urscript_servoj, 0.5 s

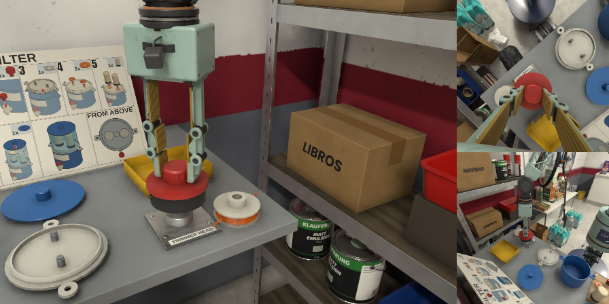R joints 41 43 106 0 31 8, 599 -500 123, 0 0 -100, 75 66 0, 50. Torso joints 147. Camera 46 -275 423, 78 -47 -42, -51 -86 1
servoj([0.7210, 0.7488, 1.8509, -0.0015, 0.5383, 0.1342])
rq_move(182)
set_torso([0.147])

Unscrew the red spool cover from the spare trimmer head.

servoj([0.7235, 0.7473, 1.8545, 0.0039, 0.5366, -0.7013])
rq_move(198)
